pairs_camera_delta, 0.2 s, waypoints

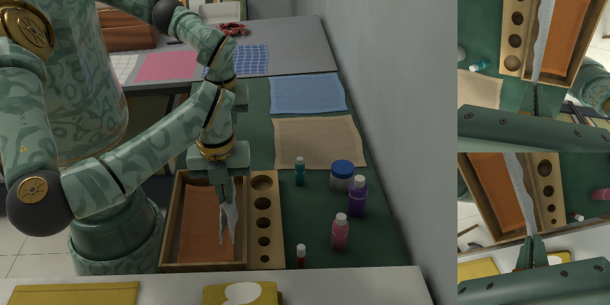R -6 87 812, 12 76 63, 99 -6 -11, 4. L -4 -43 965, 9 77 63, -99 3 10, 4. Base. Camera 1537, -10 -77 -63

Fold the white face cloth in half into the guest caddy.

R: position x=+0 y=+0 z=+0 rotation rx=+0.0 ry=-0.3 rz=+0.2 grip=-3 | L: position x=+1 y=-1 z=+1 rotation rx=+0.0 ry=-0.2 rz=+0.2 grip=-3 | base forward=+0 left=-1 turn_left=+0.0
